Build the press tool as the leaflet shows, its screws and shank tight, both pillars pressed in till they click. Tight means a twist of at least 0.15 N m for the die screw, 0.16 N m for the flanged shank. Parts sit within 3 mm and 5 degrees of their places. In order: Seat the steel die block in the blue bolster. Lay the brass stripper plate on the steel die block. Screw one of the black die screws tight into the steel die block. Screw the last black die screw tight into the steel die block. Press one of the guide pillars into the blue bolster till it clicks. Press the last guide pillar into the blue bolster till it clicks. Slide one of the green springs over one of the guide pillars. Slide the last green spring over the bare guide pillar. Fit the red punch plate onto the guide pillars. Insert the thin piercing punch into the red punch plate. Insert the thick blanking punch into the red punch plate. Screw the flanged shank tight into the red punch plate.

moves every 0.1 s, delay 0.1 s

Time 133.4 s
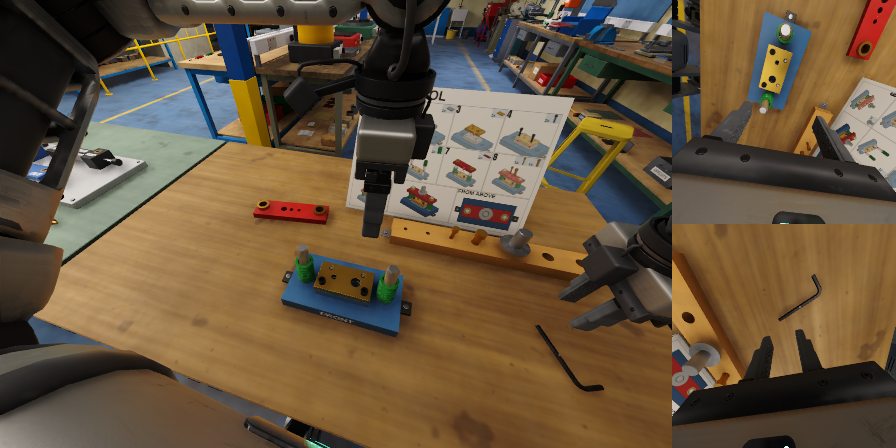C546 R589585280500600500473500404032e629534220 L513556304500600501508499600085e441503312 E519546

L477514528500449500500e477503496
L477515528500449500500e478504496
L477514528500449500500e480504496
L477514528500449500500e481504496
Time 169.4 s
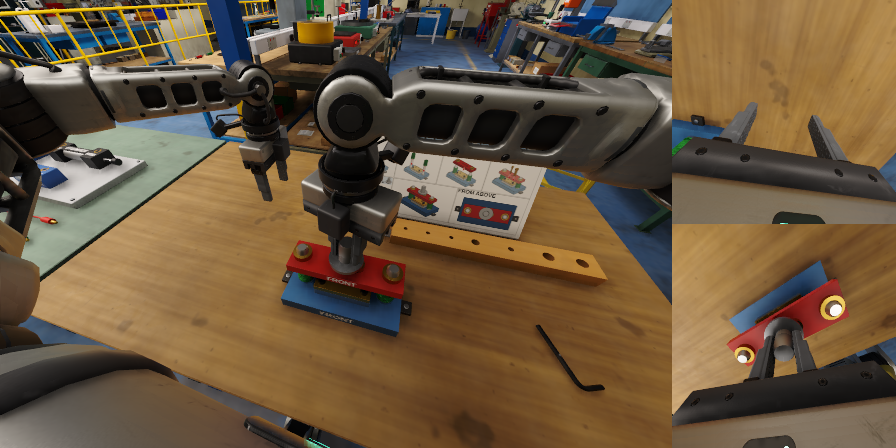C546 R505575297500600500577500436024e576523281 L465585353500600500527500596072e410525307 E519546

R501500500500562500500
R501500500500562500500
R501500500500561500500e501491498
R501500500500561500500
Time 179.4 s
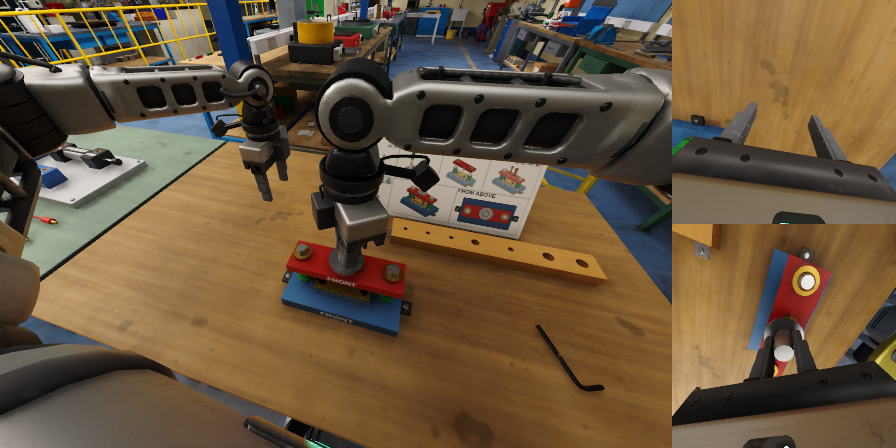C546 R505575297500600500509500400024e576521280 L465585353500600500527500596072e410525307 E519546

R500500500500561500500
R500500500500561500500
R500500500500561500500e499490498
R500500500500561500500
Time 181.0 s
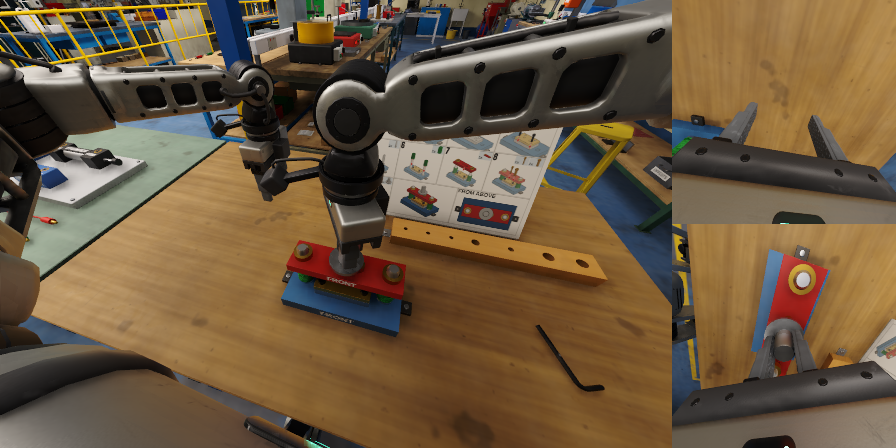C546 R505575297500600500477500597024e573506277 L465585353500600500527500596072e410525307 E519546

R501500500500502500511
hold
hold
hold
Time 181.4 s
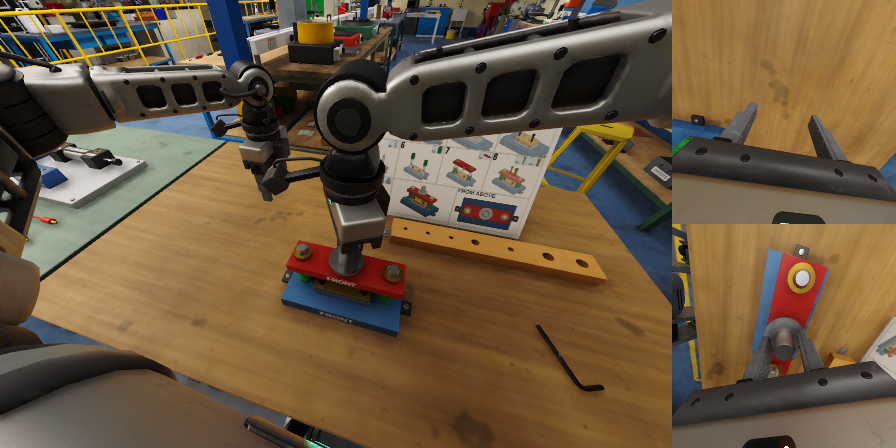C546 R506575297500600500478500598035e573506277 L465585353500600500527500596072e410525307 E519546

R499500500500487500500
R500500500500463500500
R500500500500446500500
R500500500500440500500e503511503
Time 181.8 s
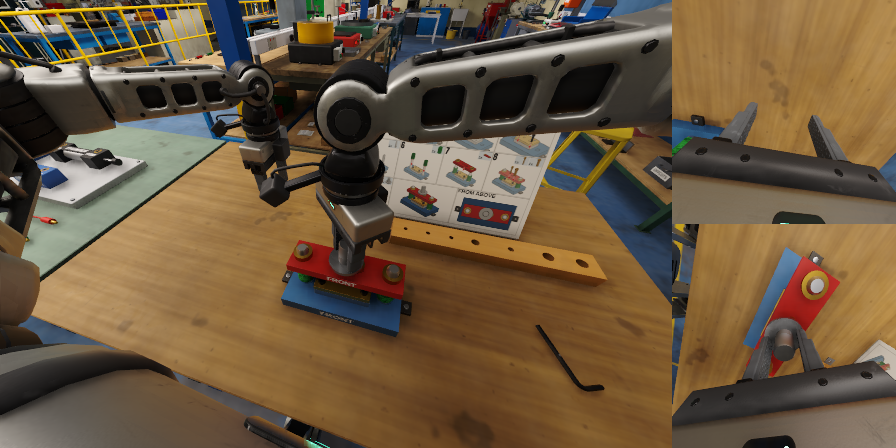C546 R506575297500600500446500584035e574508277 L465585353500600500527500596072e410525307 E519546

R500500500500439500500
R500500501500439500500
R500500500500439500500e501511503
R500500500500439500500
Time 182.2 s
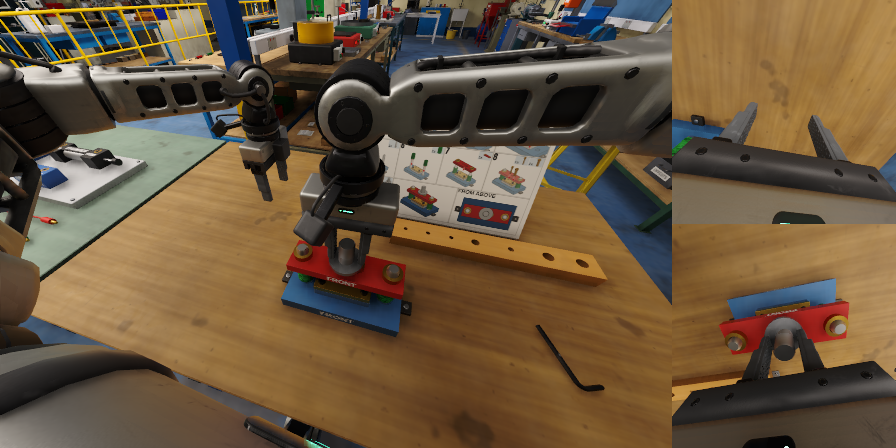C546 R505575297500600500400500500035e575515279 L465585353500600500527500596072e410525307 E519546

R500500500500439500500e501508502
R500500500500440500500
R500500500500440500500
R500501500500439500500e501507501
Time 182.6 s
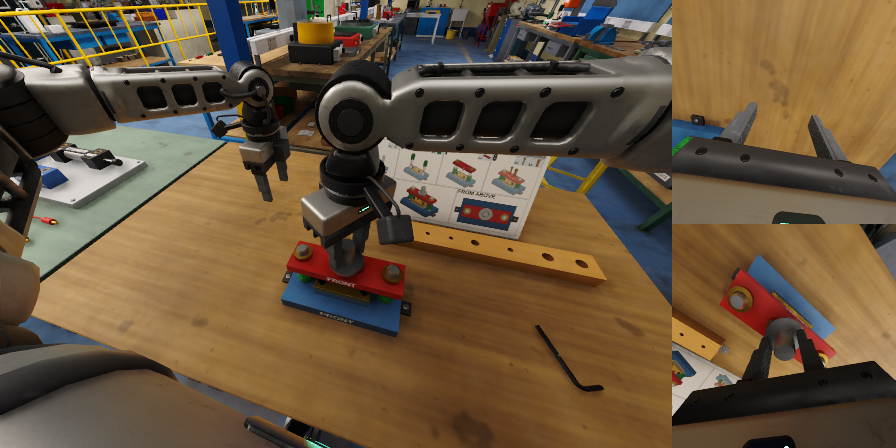C546 R506576297500600500437500422035e576519280 L465585353500600500527500596072e410525307 E519546

R500500500500439500500
R500500500500439500500
R499500500500439500500
R500500500500439500500e500505501
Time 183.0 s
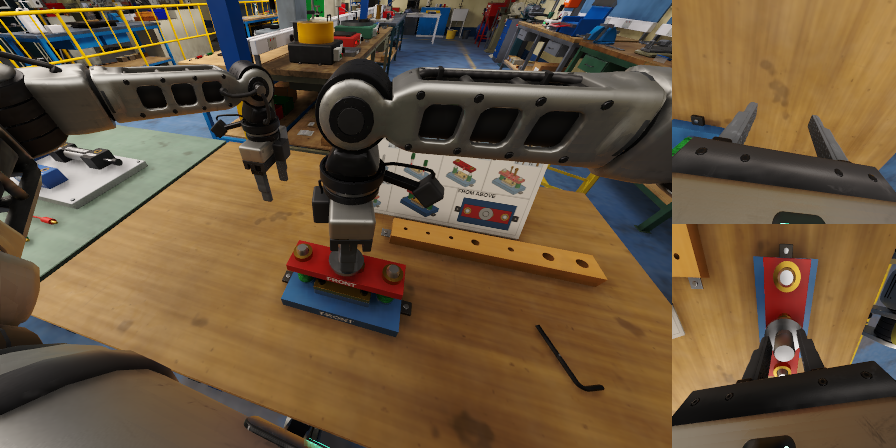C546 R506575297500600500510500401035e576521280 L465585353500600500527500596072e410525307 E519546

R500500500500452500465
R500500500500476500500
hold
hold
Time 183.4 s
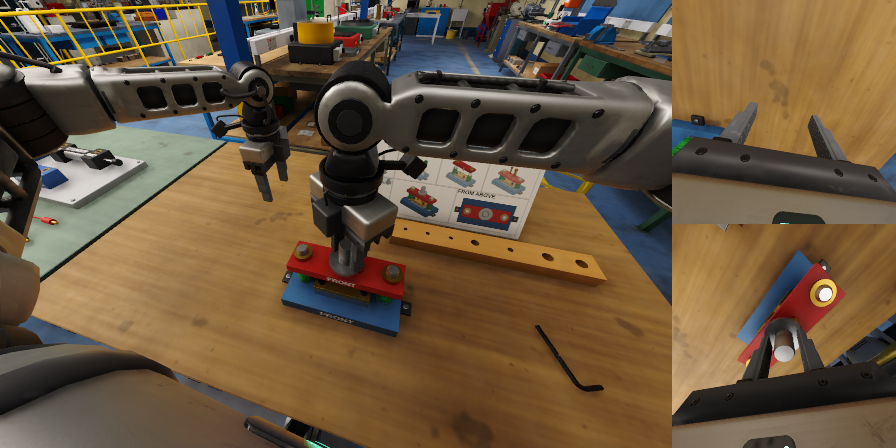C546 R505576297500600499561499421035e576523281 L465585353500600500527500596072e410525307 E519546

hold
hold
hold
hold
R500500500500514500500
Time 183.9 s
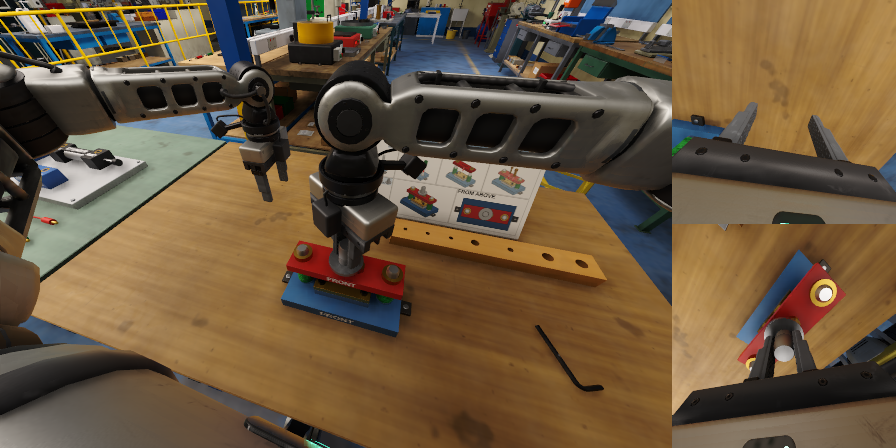C546 R505576297500600499561500421024e576523281 L465585353500600500527500596072e410525307 E519546

R500500500500537500500
R501500500500556500500e499493499
R500500500500562500500
R500500500500563500500
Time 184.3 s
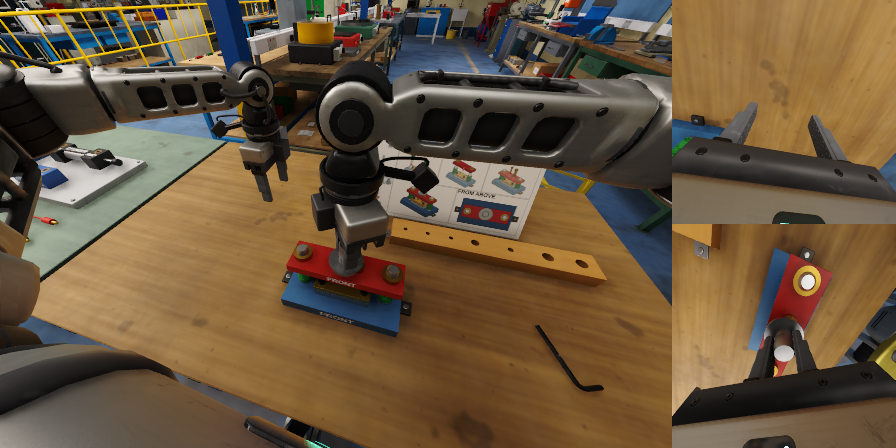C546 R506576297500600500509500400025e576521280 L465585353500600500527500596072e410525307 E519546

R500500500500563500500e498492499
R500500500499563500500
R500500500499563500500e499490498
R500500501500564500500
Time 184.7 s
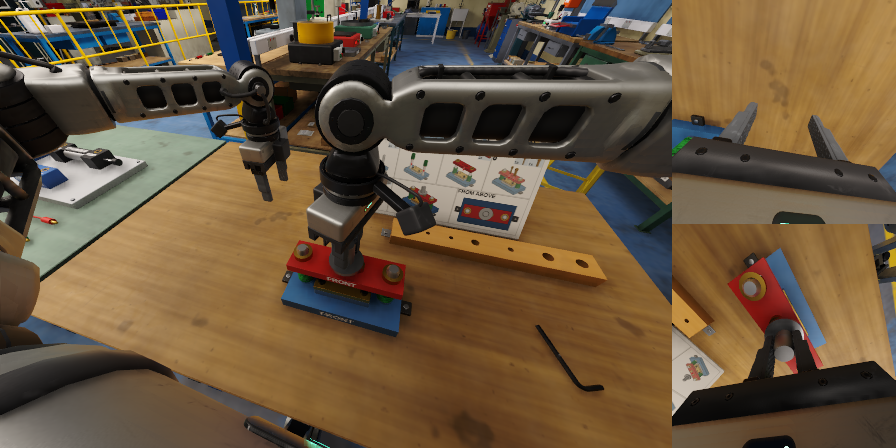C546 R506576297500600500437500423025e576519280 L465585353500600500527500596072e410525307 E519546

R500500501500563500500
R500500501500563500500e498489498
R500500500500563500500
R500500500500563500500
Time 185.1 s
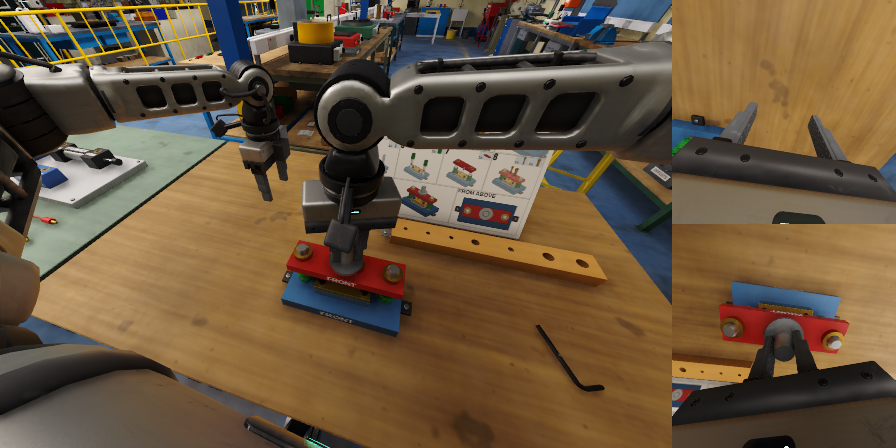C546 R505576297500600500400500502024e575514279 L465585353500600500527500596072e410525307 E519546

R500500500500563500500e498489497
R500500500500563500500
R501500500500563500500e497486496
R500500500500549500500
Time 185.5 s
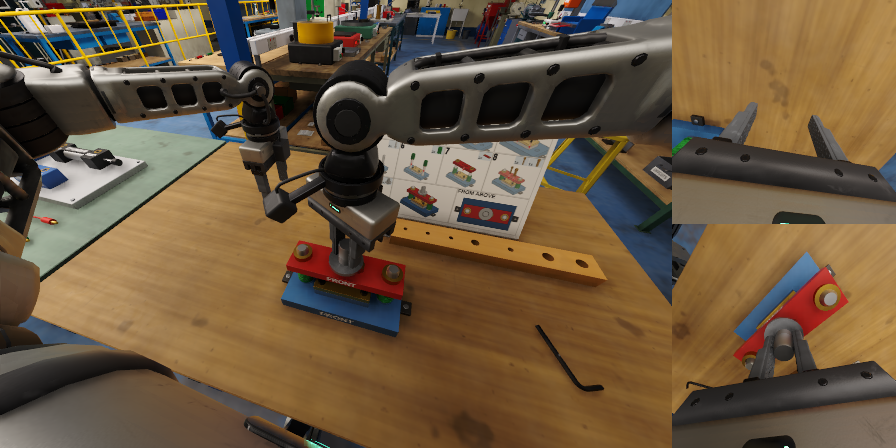C546 R505576297500600500440500580024e574510278 L465585353500600500527500596072e410525307 E519546

R500500500500526500500
hold
hold
R501500500500502500510
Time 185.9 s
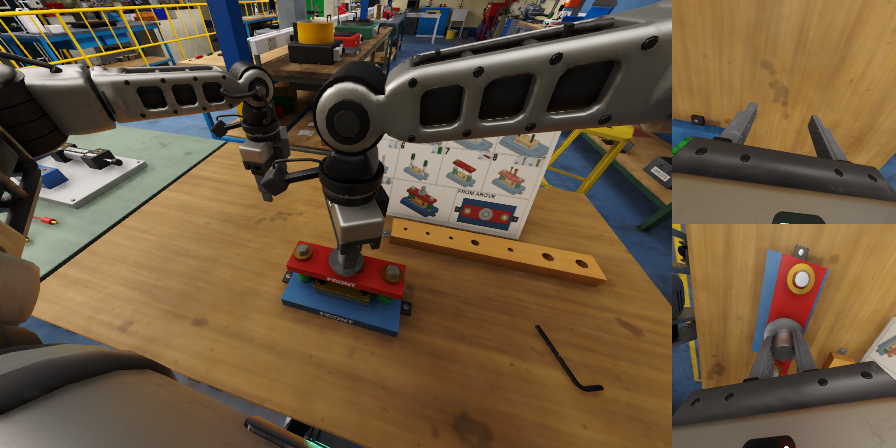C546 R505576297500600500479500598024e573507277 L465585353500600500527500596072e410525307 E519546

hold
hold
hold
R499498500
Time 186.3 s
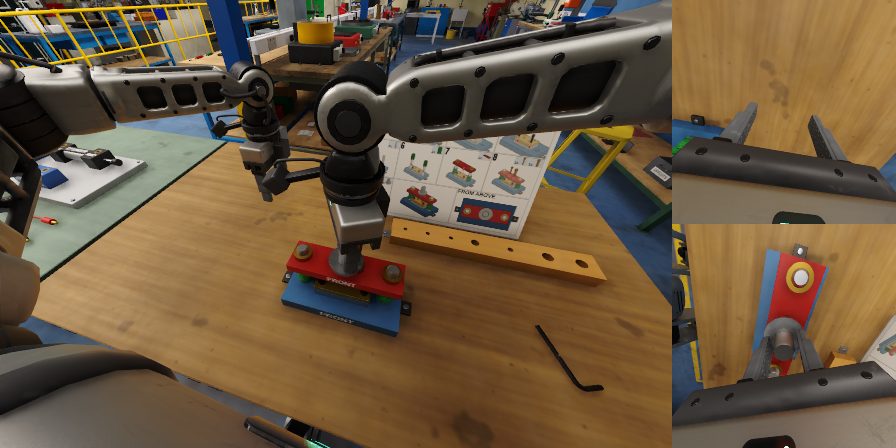C546 R506576297500600500480500598034e574507277 L465585353500600500527500596072e410525307 E519546

R499488500
R500474500
R502459500
R504449499e503477488
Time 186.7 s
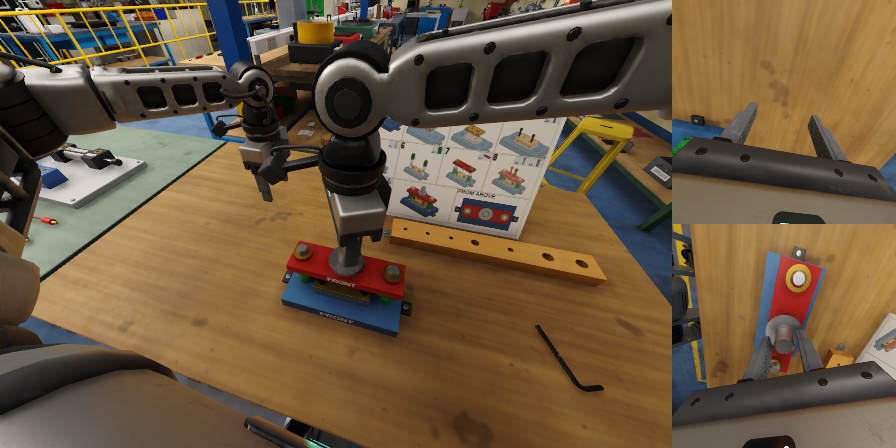C546 R506568297500600500480500598034e574503275 L465585353500600500527500596072e410525307 E519546

R514448497e511477484
R526455495500499500500e522483482
R541478493e535494481
R551502491499498500500
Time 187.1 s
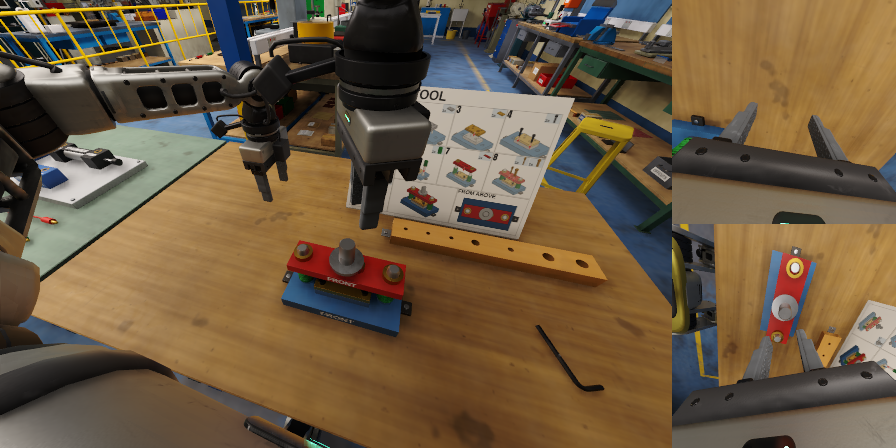C546 R512549296500600500480500598034e579496270 L465585353500600500527500596072e410525307 E519546

R554519490
R553525491500499500500
R552527491500499499500
R552527490500498499500
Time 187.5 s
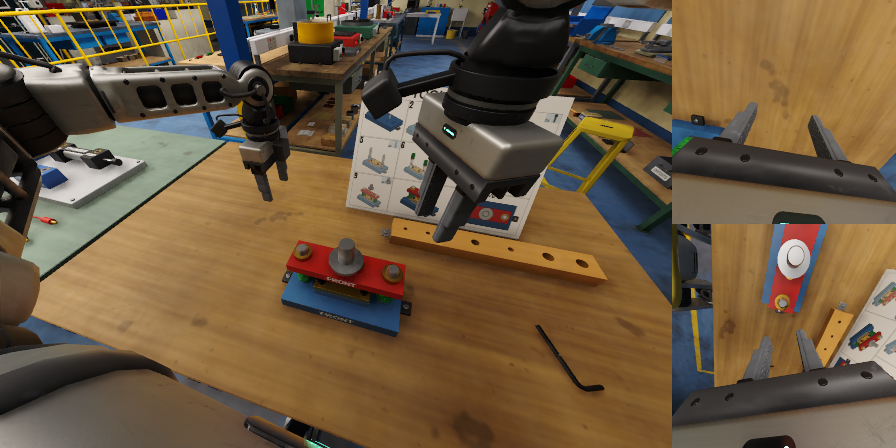C546 R534554292499600500478500598034e599501261 L465585353500600500527500596072e410525307 E519546

R552527490e538520467
R552526490500499500500e534518463
R547524491500499500500e528518465
R540521492e522519470
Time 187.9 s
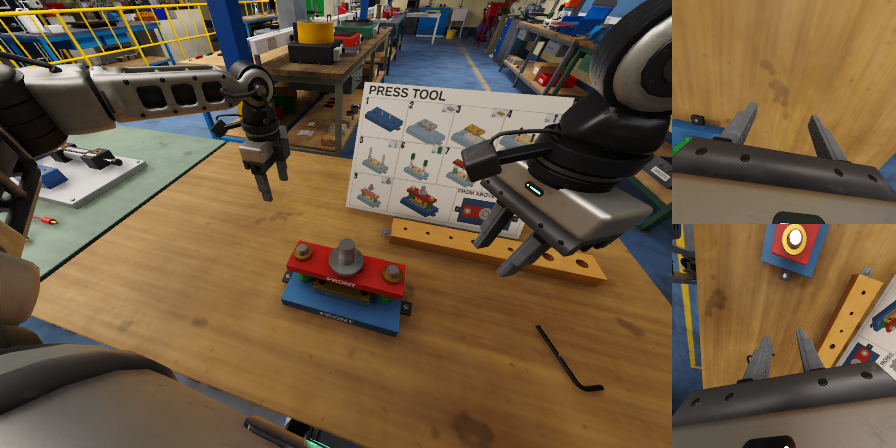C546 R556566288499600500476499597034e616510247 L465585353500600500527500596072e410525307 E519546

R528515495499499499500
R517508497
R508503499
hold
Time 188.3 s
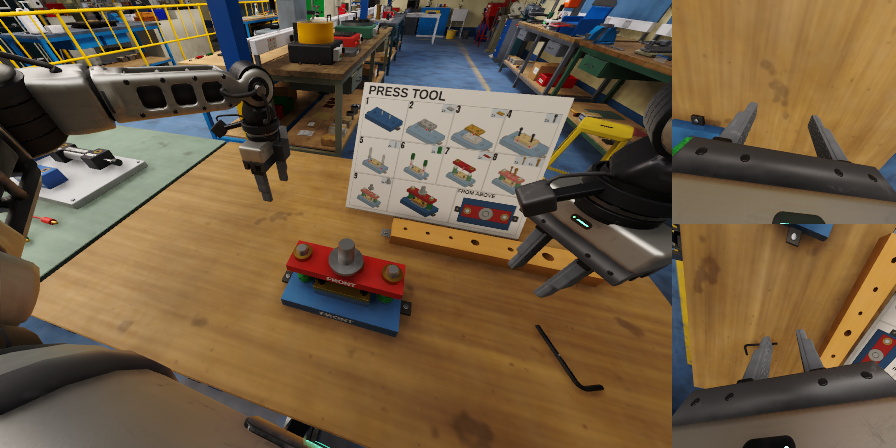C546 R569573286500600500475500597034e622516238 L465585353500600500527500596072e410525307 E519546

hold
hold
hold
hold
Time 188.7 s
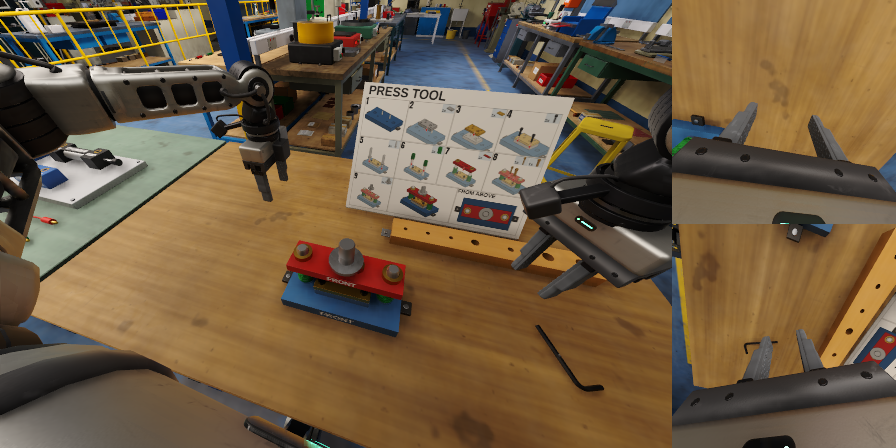C546 R570573286500600500475500597034e623517237 L465585353500600500527500596072e410525307 E519546

hold
hold
hold
hold
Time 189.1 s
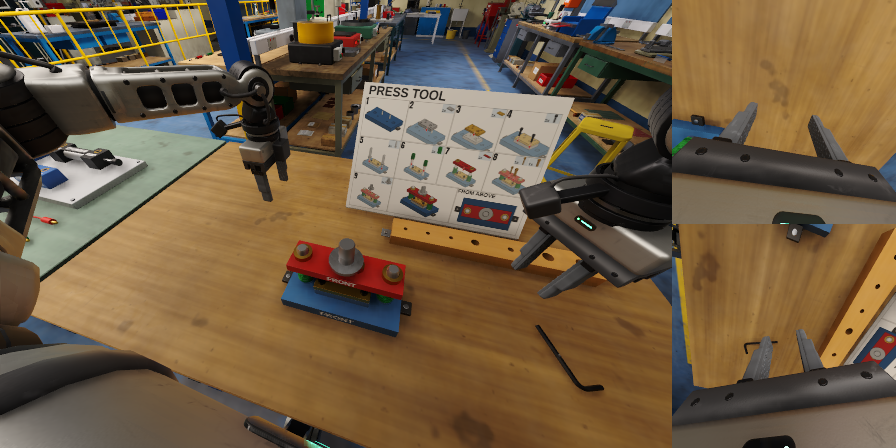C546 R570573286500600500475500597034e623517237 L465585353500600500527500596072e410525307 E519546

done
